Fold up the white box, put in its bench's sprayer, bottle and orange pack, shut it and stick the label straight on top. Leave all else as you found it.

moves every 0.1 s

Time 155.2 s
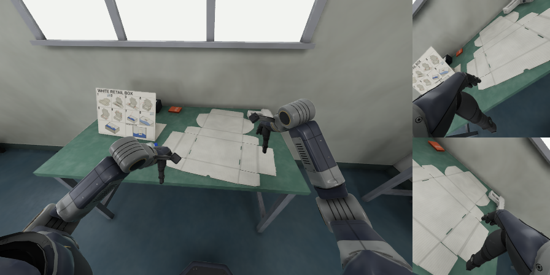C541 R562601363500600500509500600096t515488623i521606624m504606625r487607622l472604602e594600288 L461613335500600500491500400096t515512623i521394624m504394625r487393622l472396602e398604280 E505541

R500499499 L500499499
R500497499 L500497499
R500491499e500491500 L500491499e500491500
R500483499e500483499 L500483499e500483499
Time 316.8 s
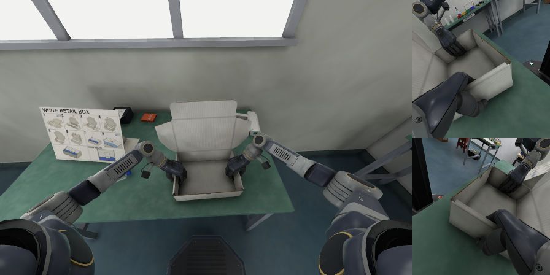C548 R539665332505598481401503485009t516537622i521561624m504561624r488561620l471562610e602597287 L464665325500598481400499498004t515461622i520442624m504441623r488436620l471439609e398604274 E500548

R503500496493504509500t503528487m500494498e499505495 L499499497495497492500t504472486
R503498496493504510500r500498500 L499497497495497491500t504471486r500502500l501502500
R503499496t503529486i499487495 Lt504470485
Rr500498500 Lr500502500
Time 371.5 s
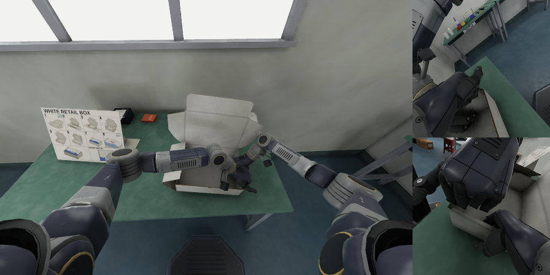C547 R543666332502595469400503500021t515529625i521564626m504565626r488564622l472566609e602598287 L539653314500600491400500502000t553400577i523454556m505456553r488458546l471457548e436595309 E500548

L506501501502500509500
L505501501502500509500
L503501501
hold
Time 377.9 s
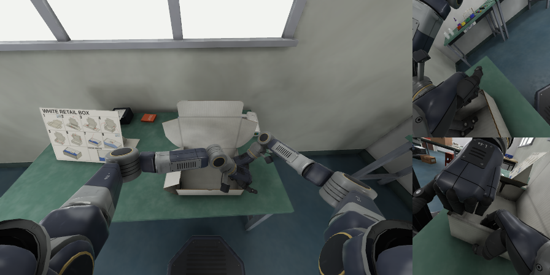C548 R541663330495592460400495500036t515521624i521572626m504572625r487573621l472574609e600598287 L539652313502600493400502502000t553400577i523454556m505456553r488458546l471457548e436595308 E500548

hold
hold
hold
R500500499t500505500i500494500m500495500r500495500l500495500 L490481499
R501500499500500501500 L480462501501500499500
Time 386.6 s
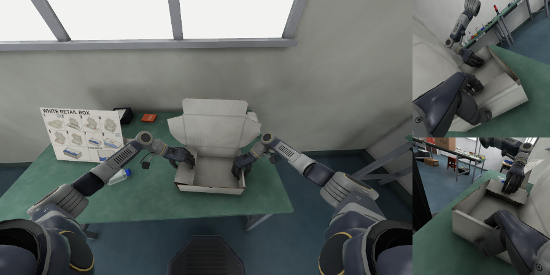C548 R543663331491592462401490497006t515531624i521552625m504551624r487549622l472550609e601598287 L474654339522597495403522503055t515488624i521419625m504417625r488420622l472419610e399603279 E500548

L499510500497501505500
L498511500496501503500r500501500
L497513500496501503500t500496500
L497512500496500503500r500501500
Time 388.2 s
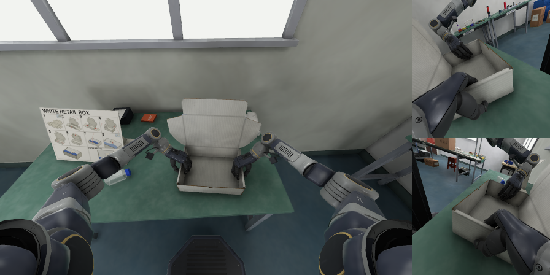C548 R543663331491592462401489497006t516531624i521552625m504552624r487549622l472550609e601598287 L469663338506595468401509508015t516465622i521436624m504434624r488424621l472428609e408598292 E500548

Lt500493499i500506499m500504500r500502500l501501500
L501503497497502502500t500494499i500505499m500503500r500502500
Lt501494499i500506499m500504500r500502500
Lt501493498i500507498m500504499r500502500
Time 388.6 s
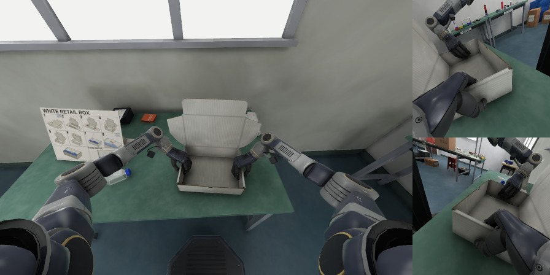C548 R543663331491592462401490497006t516531624i521552625m504552624r487549622l472550609e601598287 L469663338504594467401508510006t516460621i520439624m504438624r488426621l473429609e409597295 E500548

Lt501492497i500508498m500504499r500502500
L501503496t501490496i500509497m500504499r500502500
Lt501489496i500510497r500503500l500501500
Lt501488496i500511497m500504499
Rt500510497r500499500 Lt501487495r500503500
L501505496497501502500t501485494i499513496m500505499r500503499l500501500
L500507495496501503500t502484493i499514495m500506498r500503499
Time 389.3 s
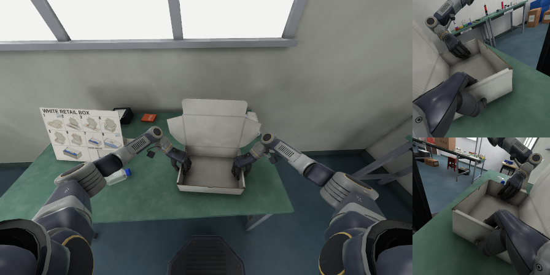C548 R543663331491592462401490497006t516531624i521552625m504552624r487549622l472550609e601598287 L469663338504594467401508509004t516459621i521440625m504440624r488432621l472430610e409597294 E500548

L500509495496501504500t502483492r500503500l500502500
L500511495496501505500t501486494i500511496m500505498r500501500l500501500
L499513495496501505500t500495499i500504499m500502500r500499500
L498514495496501505500t500499500i500501500m500501500r500499500
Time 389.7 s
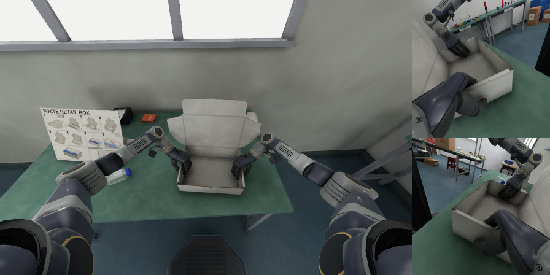C548 R543663331491592462401489497006t515531624i521552625m504552624r487549622l472550609e601598287 L469663338501594466401504509004t516459621i521439625m504440625r488434621l472432610e410596296 E500548

L496516495496501506500i500501500m500501500r500502500l500502500
L496517495496501506500t500501500i500501500m501500500r500503500
L496517495496501506500t500502500i500499500m500499500r500501500l501500500
L495518495t499503501m500499500r500501500l501500500
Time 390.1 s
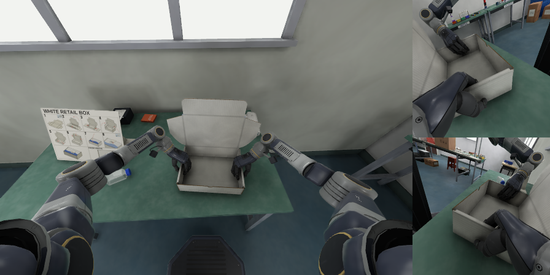C548 R543663331491592462401489497006t515532624i521552625m504552624r487549622l472550609e600598288 L468664339497594467400500509007t517460621i521438625m504438625r488435621l471434610e410596297 E500548

L495518495495500505500t499502500i500500499r500502500
L495518495494500505500r500502500
L494518495493500505500r500501500
L494518495
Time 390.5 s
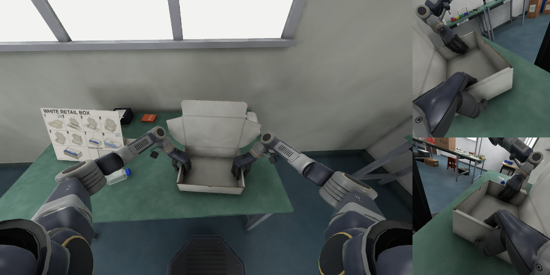C548 R543663332491592462401489497006t515532624i521552625m504552624r487549622l472550609e600598288 L468665339495595470400498509010t516462622i521436625m504437625r488437621l471434610e409596297 E500548

Lt500499500
L494518494492500504500i499501500
Li499502500
hold
Lt500501500i500501500r500499500l501498500
L495519494m500500499
Lt500505501i500498500m500496500r500496500l501496500
L496517494491500503500t500511502i500493500m500491500r500493500l502494500
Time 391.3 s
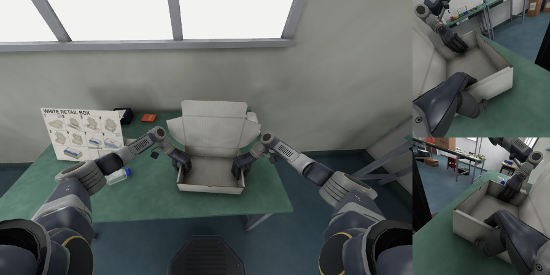C548 R543663332491592462401489497006t515532624i521552625m504552624r487549622l472550609e600598288 L468665339495595471400497509012t516462622i520436625m504436624r488435621l470432610e409596297 E500548

L498513494490500502500t499513502i500491500
L500509493490500501500t499510502i501494501m500496501r500496501
L501506494491500500500t500506501i501498500
L502503494t500503500
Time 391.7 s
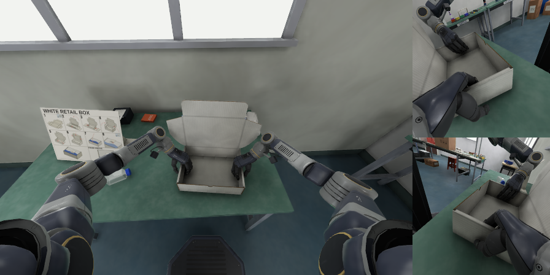C548 R543663331491592462401489497006t515531624i521552625m504552624r487549622l472550609e601598287 L469664338496595469400499509032t515475624i521428626m504428625r488429622l471427610e409596296 E500548

L503500494493501500500t500505500i500498500m500497500r500497500l501496500
L503498495494501499500e507497507
L503497496495500499500m500498500r500497500
L502495498497500499500
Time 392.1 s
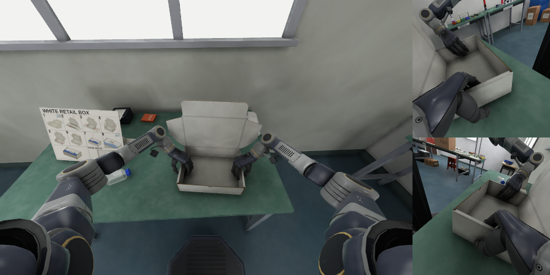C548 R543663331491592462401489497006t516531624i521552625m504552624r487549622l472550609e601598286 L469663336498593464400502509039t515480624i521426625m504426625r488426622l472423610e410596296 E500548

L502494498498501498500t500501500
hold
hold
Rm500500501r501498499
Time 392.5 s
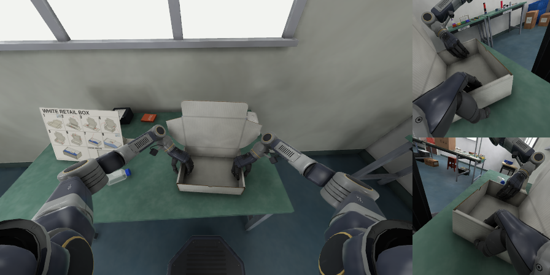C548 R543663331491592462401489497006t516531624i521552625m504552624r487549622l472550609e601598286 L470662336499593462401503510040t515480624i521426625m504426625r488425622l472423610e411595296 E500548

hold
Rt500508498i499494497r501499499 Lt500496500i500505500m500504500r500504500l500503500
R502503499500501497500t500503499i500498499m500500499r500499500 L498504499501500501500t500488500i500512500m500512500r500512500l500510500
R505506500500503495500t500499500i500501500m500501499r499501500l500501500 L496509498501499502500t501492499i500504499m500502499r500506500l500506500
R507509500501504493500t500497500i500502500m500502499r499502500l500503500 L495511498500499502500t500499500i500503500m500502500l500501499
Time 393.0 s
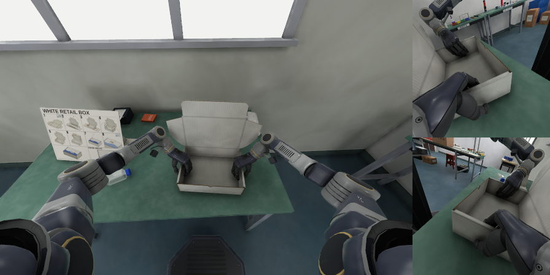C548 R544664331494592462400494500008t516531624i521554625m504553624r487551622l472551609e602598287 L469664336498593463400502510024t515472624i521434625m504432625r488433622l472430610e411596296 E500548

R508511500501504492500t500498500i500499500m500501500r500500499l500501500 L495511499500500502500t500499500i500503500m500502500r500501500l500503499
R509513500499503494500t500498500i500501500m500501500r500501500l500502500 L495512499500499503500t501491498i500508499m500506499
R509514500499502496500t500496500i500507499m500508500r500506500l500506500 L495513499498499503500t500499500i500502500m500503500l501503500
R510515500499501496500t500498501i500513500m500511501r501513499l500518500 L494514498497499503500t500495499i500503499m500502499r500504500l501503500
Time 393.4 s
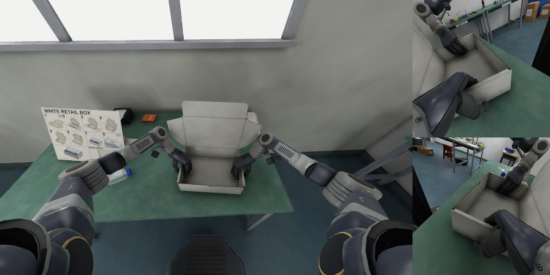C547 R545665333500594465400500501017t516528624i521559625m504559624r486556622l472556609e602597288 L469665338495594467401499511017t516469623i521437625m504436625r488435622l471434609e411596298 E500548

R510516500497502496500t500501500i500511499m500511501r501513499l501516499 L494515498496498504500t501489497i499507498m500503499r500506500l501505500
R509517498495503497500t500502500i500504500m500504501l501508499 L494517498t500502501i500498500m500500501r500500499l501499500
R509518498494503498500i500499500r500502500 L493518497494498503500m500499501r500498500
Ri500497500m500498500r500499500 Li500497501m500498501r500497500
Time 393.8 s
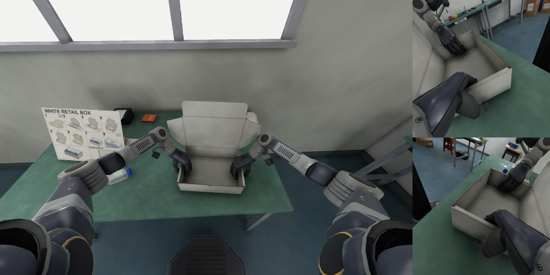C547 R546666334504595469400504500022t516529624i521566625m504565625r487566621l472568609e603597289 L469666339493595470401496511018t515469624i521436625m504436625r488436622l470434609e411596298 E500548

R507516497t499495500i500504500m500504500r500504500l501505500 L493516497t499507501i500495501m500495500r500495500l502495500
R506513497t499490500i500509500m500509500r500509500l501509500 L495513497t500511500i500490500m500490500r500490500l502489500
R505509497491503502500 L496509496491498500500m500491500r500490500
R503506497 L498506496491498499500r500494500
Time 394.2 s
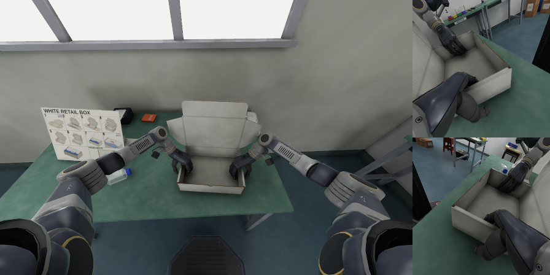C547 R545665333503595469400504500039t514520624i521573625m504573625r487574621l472576609e603596287 L469665338493595469401497511038t515479624i521426625m504427625r488426622l471424609e410596297 E500548

R501503498492503503500 L500503497492498499500
R500500498493503504500 L501500497494498498500e504499503
R499497498t501496500i500504500m500504500r500504500l500505500 L502498497495498498500t500504500i500497500m500497500r500497500l501497500
R500495499495502503500 L501496497495499498500t500504500i500496500m500496500r500496500l501496500
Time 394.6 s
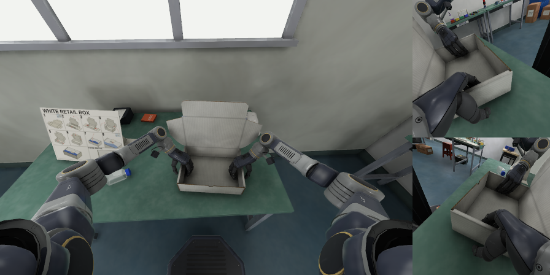C548 R545664331500593464400501502044t515517624i521576625m504576625r487577621l472579609e603597286 L469664336496594465400500510043t515482624i521424625m504424625r488424622l472421609e410596296 E500548

R500494499497501504500 L501494498496499498500
R500494498 L501493498498500498500
R499494498499500502500 L500493498499500497500
L500496499
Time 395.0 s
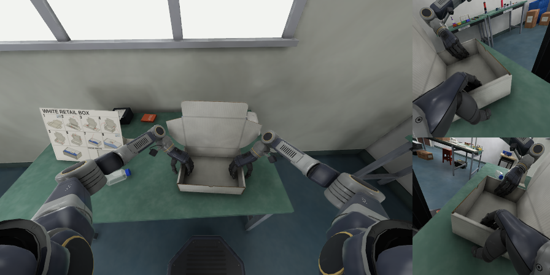C548 R544661331496593463400497502048t515516624i521578625m504578625r487579621l472581609e603597285 L470661336500593463401504509047t515484624i521422625m504422625r488422622l473419609e410596296 E500548

R499499499
hold
hold
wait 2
L499500498
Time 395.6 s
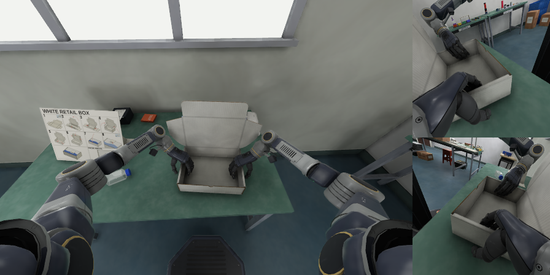C548 R544661331496593463400497502048t515516624i521578625m504578625r487579621l472581609e603597285 L470661336500593462401504509047t515484624i521422625m504422625r488422622l473419609e410596296 E500548

hold
hold
hold
R500482500508503501500e514493490 L500484499507498499500
R501464501515505502500e526489477 L500469500513496497500
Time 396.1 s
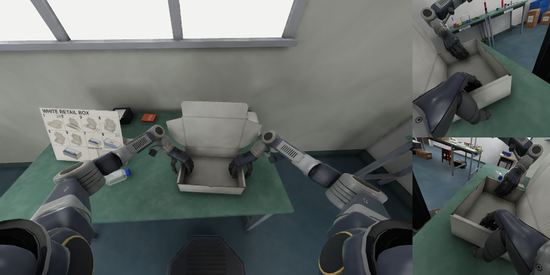C548 R544658331495594467400496504048t515516624i521578625m504578625r487579621l472581609e605596283 L470659336501594466400504508047t515484624i521422625m504422625r488422622l473419609e407595293 E500548

R503458499517506502500e525490472 L500464499515495497500
R505461499516508501500t500496500i500504500m500504500r500504500l500504500e520494471 L499466499514495497500
R511471501512512500500t500487500i500513500m500513500r500512500l501508500e517496471 L495471500512492498500
R516483501508515500500t500480500i500519500m500520500r500517500l501514498e514498471 L490478500509489499500t500504500i500497500m500496500r500496500l500496500
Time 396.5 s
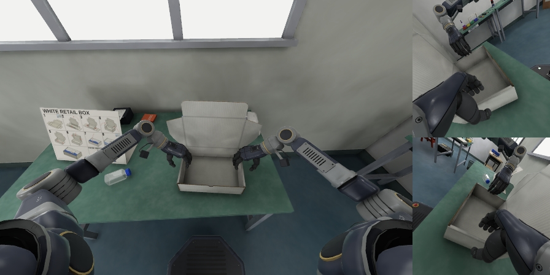C548 R547642333491599491402493516057t515511624i521583625m504583625r487584621l472586609e615592270 L469644337507599487400507500047t515484624i521422625m504422625r488422622l473419609e396592285 E500548

R518491500504517500500t500479500i500522499m500522500r500522500l500516495e511499472 L485485500506486499500t500512500i500488500m500488500r500488500l500488499
R520495499501519500500t500485499m500515500e508500473 L482491500503485500500t500512500
R520498498500519499500l499508496e507499475 L480496499501485501500
R520499498500518499500 L480499499500484501500
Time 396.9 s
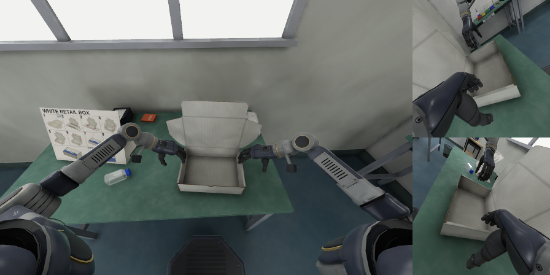C548 R556640333490599497410492542096t515490624i521605624m504605626r487605622l472602604e620592258 L462639338508600495403507478070t515496624i521410625m504411625r488410622l473407608e389592274 E500548

R521499498500518499500 L480499499500484501500r500499500e489497480
R520499498500519499500 L480498499500485501500
R520498499500519499500 L480498499500485501500
R521498499500518499500 L480499499499484501500
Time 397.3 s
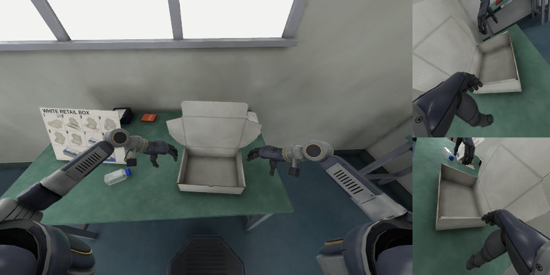C548 R565639333491600500426493567096t515489623i521605624m504605626r487605621l472604603e621592247 L453639338508600497411505455072t515497624i521410625m504410625r488409622l473407608e384591264 E500548

R521499500500518499500 L480499500499484501500
R521499502500519499500e502496486 L480498499500485502500
R522499503500519499500 L480498499500485502500
R523498504500518499500 L480498499500484501500e495495484
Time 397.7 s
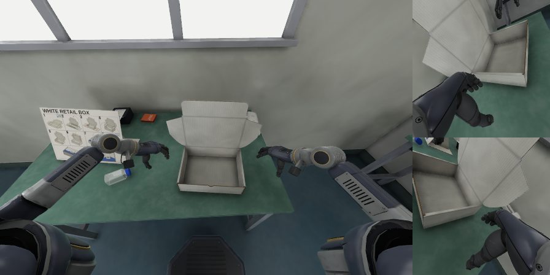C548 R575639335493600502448495585096t515489623i521605624m504605626r487606621l472604602e622591240 L444638338506600498424503435072t515497624i521410625m504410625r488409622l473407608e382590256 E500548

R522498506500518499500 L480498499500484501500e495495484
R523499508500518499500 L480499499500485501500e497497486
R524499511500519499500 L480499500500485501500e498498487
R525498513500519499500 L480498500500484501500e498498487
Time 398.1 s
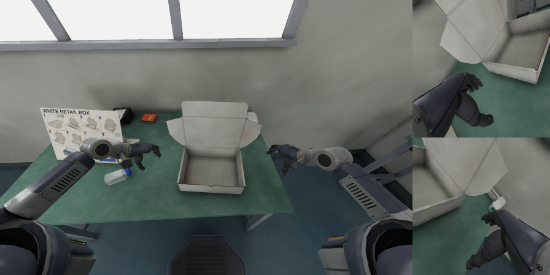C548 R585639339495600503474495596096t515489623i521605624m504605626r487606621l472604602e622591238 L435638338505600499442502419072t515497624i521410625m504410625r488409622l473407608e380589250 E500548

R526498516500518499500 L480498499500484502500
R527499518500518499500 L480498499500485502500
R528498521500519499500 L481498499500485501500
R528498525500519499500 L480499499500484501500
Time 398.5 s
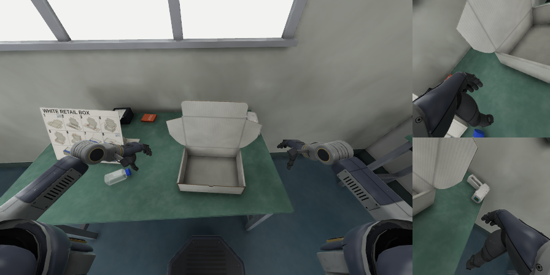C548 R597638347497600504502496600096t515489623i521605624m504605626r487606621l472604602e621592244 L426637338503600500463501407072t515497624i521410625m504410625r488409622l473407608e380589244 E500548

R529498528500519498500 L480499500500484501500
R530499529500518498500e500495529 L480498500500485502500
R531498530500518499500 L480498499500485502500
R531497530501519499500 L480498499500484501500e500500496
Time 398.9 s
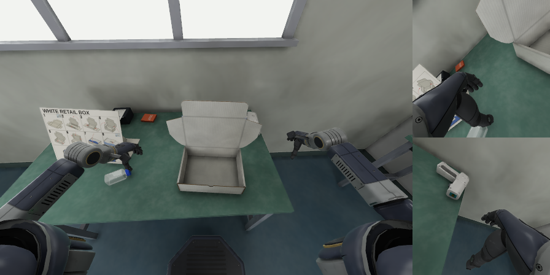C548 R611637360500600504531496595096t515489623i521605624m504605626r487606621l472604602e621591256 L417637338501600500487501401072t515497624i521410625m504410625r488409622l473407608e381590240 E500548

R530498530501519498500 L480498499500484501500
R528498528500517498500 L482498499500486501500
R517498516500510499500 L489499499500492501500
R505499504
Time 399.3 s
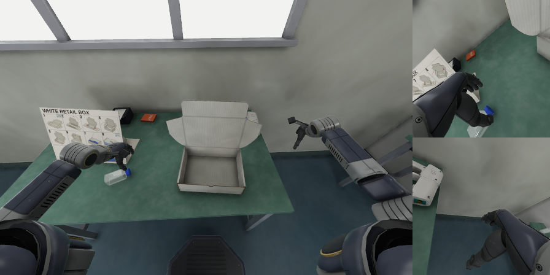C548 R622637372502600504552496585096t515489623i521605624m504605626r487606621l472604602e618589268 L409636338500600500506500400072t515497624i521410625m504410625r488409622l473407608e381591239 E500548

R501499499
L500499499500500500500
B501500501
B506497509
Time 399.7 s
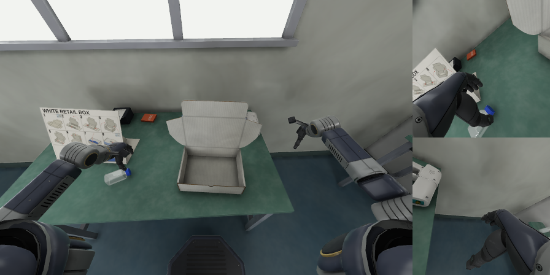C548 R622636372502600504552495585096t515489623i521605624m504605626r487606621l472604602e618589269 L409636339500600500507500400072t515497624i521410625m504410625r488409622l473407608e381591239 E500548

B515492524
B526486540
B535481553
B541478561
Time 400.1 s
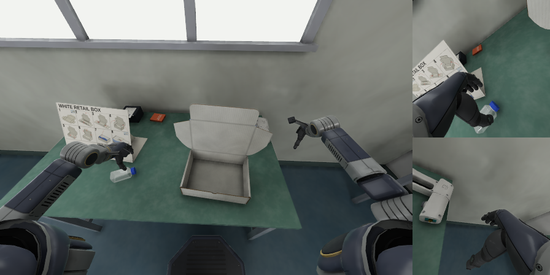C547 R623636373502600505552495585096t515489623i521605624m504605626r487606621l472604602e619589270 L409636339500600501507501400072t515497624i521410625m504410625r488409622l473407608e381591241 E500548

B543478566
B543478566
B540480561
B533483552
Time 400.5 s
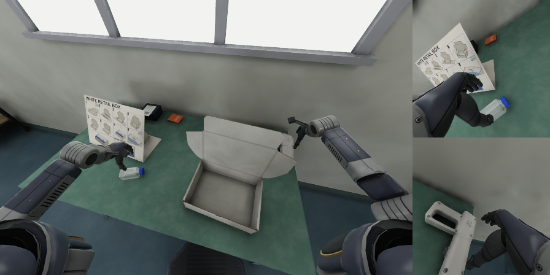C548 R622637372502600504552495585096t515489623i521605624m504605626r487606621l472604602e618589268 L409636338500600500507500400072t515497624i521410625m504410625r488409622l473407608e380591239 E500548

L499499497 B525487539
B515492524
hold
hold
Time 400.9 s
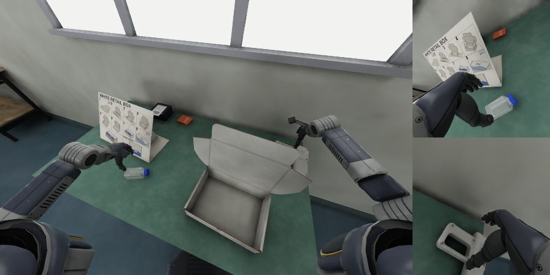C548 R622637371502600504552495585096t515489623i521605624m504605626r487606621l472604602e618588266 L409636337500600500507500400072t515497624i521410625m504410625r488409622l473407608e380591237 E500548

hold
hold
hold
hold
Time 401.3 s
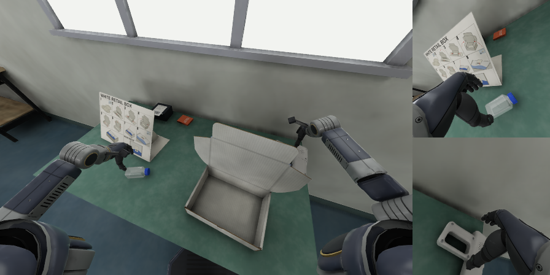C548 R622636372502600504552495585096t515489623i521605624m504605626r487606621l472604602e618589269 L409636339500600500507500400072t515497624i521410625m504410625r488409622l473407608e381591239 E500548

hold
hold
hold
hold
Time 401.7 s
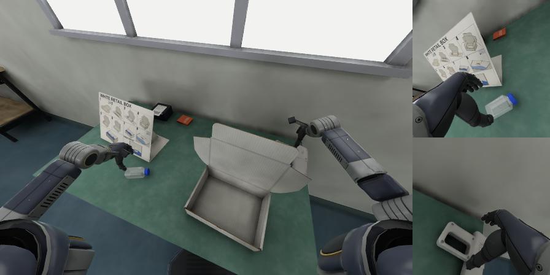C548 R622636372502600504552495585096t515489623i521605624m504605626r487606621l472604602e618589268 L409636338500600500507500400072t515497624i521410625m504410625r488409622l473407608e381591239 E500548

R500508499 L501508499t500499500
R500516499 L501517499
R500519499 L501520498500499500500
R501517499 L501519497
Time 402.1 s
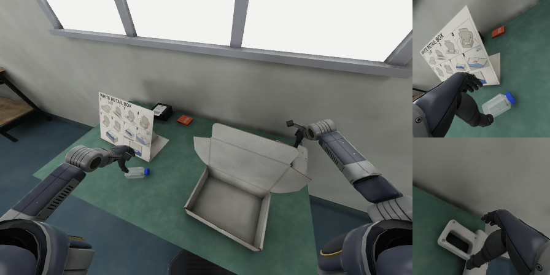C548 R623642372502600504552495585096t515489623i521605624m504605626r487606621l472604602e617591268 L410642338500600500507500400071t515496624i521410625m504410625r488409622l473407608e383594238 E500548

R501510499 L501511498
hold
hold
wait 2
R500498499
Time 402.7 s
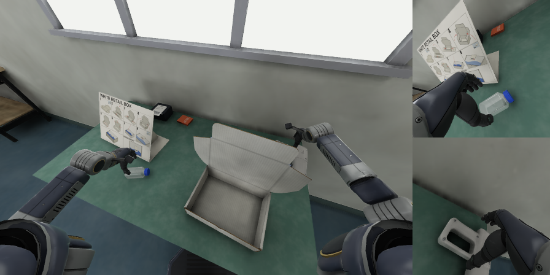C548 R623645372502600504552495585096t515489623i521605624m504605626r487606621l472604602e616593268 L410645338500600500507500400071t515496624i521410625m504410625r488409622l473407608e384596238 E500548

hold
hold
hold
L500517500
R500499499 L501535500e508514500
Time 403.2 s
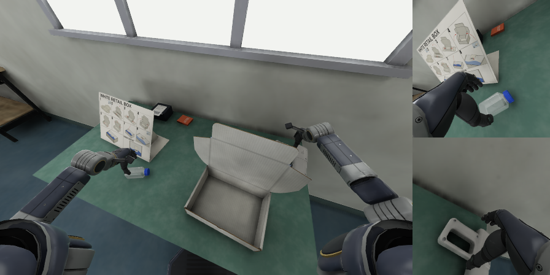C548 R623645372502600504552495585096t515489623i521605624m504605626r487606621l472604602e616593268 L410648338500600500507500400071t515496624i521410625m504410625r488409622l473407608e384597238 E500548

L501538499e509514500
L500531499
L500524499
L500518499
